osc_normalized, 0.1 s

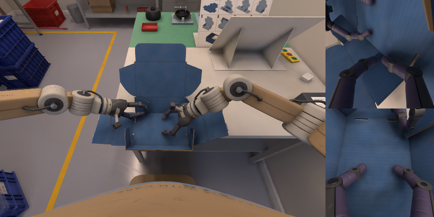R 358 -8 818, 1 65 -76, 100 -2 0, 49, tips 0 -33 146, 0 33 147. L 408 84 837, 23 -77 -59, -17 57 -81, 6, tips 0 11 146, 0 -12 146. Base. Head 0 56. Camera 92 1 1338, 56 0 -83, 0 -100 0

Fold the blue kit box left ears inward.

[0.000, 0.000, 0.000, 0.000, 0.000, 0.000, 0.06, 0.000, 0.000, 0.000, 0.000, 0.000, 0.000, -0.016, -0.001, 0.011, 0.002, -0.006, 0.009, 0.88, 0.000, 0.000, 0.000, 0.000, 0.000, 0.000, 0.000, 0.000, 0.000, 0.000, 0.000]
